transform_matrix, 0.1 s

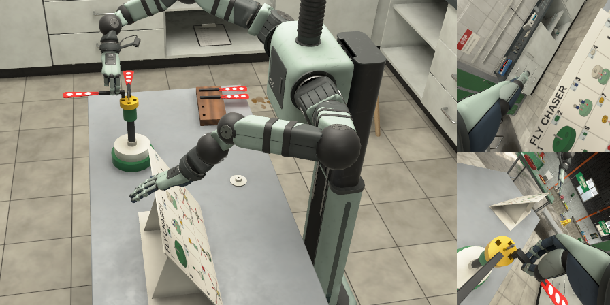R 569 -271 278, 7 4 -100, 7 100 5, 8, tips 13 29 105, 20 49 105, 5 49 105, -8 36 47. L 470 313 320, 1 0 -100, -96 27 0, 25, tips 47 -87 62, 23 -120 82, 3 -129 85, -15 -122 82. Base. Camera 590 1368 1292, -19 -77 -61, -98 21 4
right matrix: -0.995 0.067 0.067 0.569 0.070 0.997 0.045 -0.271 -0.064 0.049 -0.997 0.278; gripper: 0.008; thumb: 0.013 0.029 0.105; index: 0.020 0.049 0.105; middle: 0.005 0.049 0.105; ring: -0.008 0.036 0.047
left matrix: -0.267 -0.964 0.005 0.470 -0.964 0.267 0.005 0.313 -0.006 -0.004 -1.000 0.320; gripper: 0.025; thumb: 0.047 -0.087 0.062; index: 0.023 -0.120 0.082; middle: 0.003 -0.129 0.085; ring: -0.015 -0.122 0.082
base: 0.000 0.000 0.000

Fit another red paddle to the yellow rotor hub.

right matrix: -0.994 0.075 0.074 0.570 0.078 0.996 0.034 -0.271 -0.071 0.040 -0.997 0.275; gripper: 0.000; thumb: 0.014 0.041 0.101; index: 0.019 0.044 0.103; middle: 0.005 0.044 0.102
left matrix: -0.267 -0.964 0.005 0.470 -0.964 0.267 0.004 0.313 -0.005 -0.003 -1.000 0.320; ring: -0.015 -0.121 0.082
